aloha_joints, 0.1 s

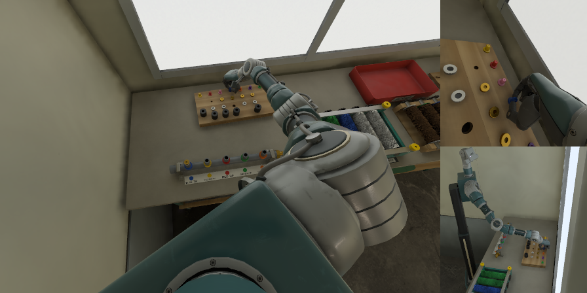R joints 30 39 -18 44 69 -43 -44, 602 -447 39, 1 -1 -100, 98 22 1, 1, tips 18 34 106, 19 57 108, 6 44 71, -10 40 63, -21 39 57. Torso joints 907. Base. Head -34 66. Camera 103 -39 755, 33 -23 -91, -57 -82 0
[0.527, 0.680, -0.310, 0.771, 1.204, -0.758, -0.764, 0.01, 0.018, 0.034, 0.106, 0.019, 0.057, 0.108, 0.006, 0.044, 0.071, -0.010, 0.040, 0.063, -0.021, 0.039, 0.057, 0.907, 0.000, 0.000, 0.000, -0.602, 1.151]

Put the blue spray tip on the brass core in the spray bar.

[0.490, 0.737, -0.311, 0.916, 1.164, -0.807, -0.637, 0.00, 0.018, 0.037, 0.105, 0.020, 0.053, 0.107, 0.006, 0.044, 0.068, -0.010, 0.040, 0.060, -0.021, 0.039, 0.055, 0.907, 0.000, 0.000, 0.000, -0.602, 1.151]
